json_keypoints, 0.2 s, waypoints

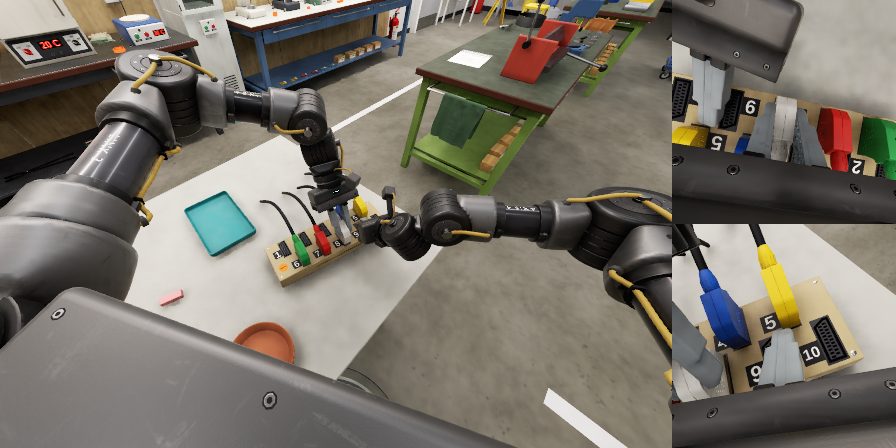R 542 69 57, 60 47 -65, 62 -79 0, 0. L 480 115 85, -34 -38 -86, -75 67 0, 19. Base. Head 17 52. Camera 117 22 574, 60 18 -78, 30 -95 0
{"right": {"points": [470.2, 12.2, 135.3, 535.4, 76.7, 57.4, 547.8, 61.0, 57.3]}, "left": {"points": [520.7, 160.9, 188.0, 465.3, 127.8, 84.9, 494.5, 101.7, 85.0]}, "base": [0.0, 0.0, 0.000], "head": [0.301, 0.902]}

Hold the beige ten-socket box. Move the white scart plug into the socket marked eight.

{"right": {"points": [474.1, 12.4, 119.3, 536.6, 74.9, 37.4, 549.0, 59.3, 37.4]}, "left": {"points": [523.3, 161.5, 168.6, 474.5, 122.0, 65.9, 489.4, 108.7, 65.9]}, "head": [0.299, 0.902]}
